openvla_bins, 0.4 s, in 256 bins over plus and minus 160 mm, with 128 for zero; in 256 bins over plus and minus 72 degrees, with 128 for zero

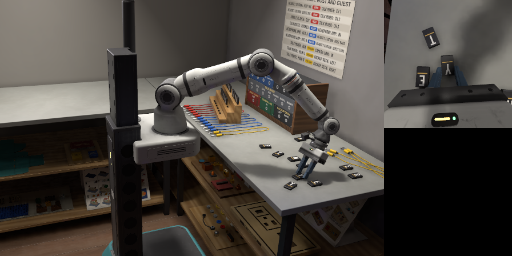R 453 188 1647, -44 89 13, -47 -35 81, 31. Base. Camera 796, 3 -93 -38

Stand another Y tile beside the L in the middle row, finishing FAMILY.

119 93 151 136 134 122 51 128 128 128
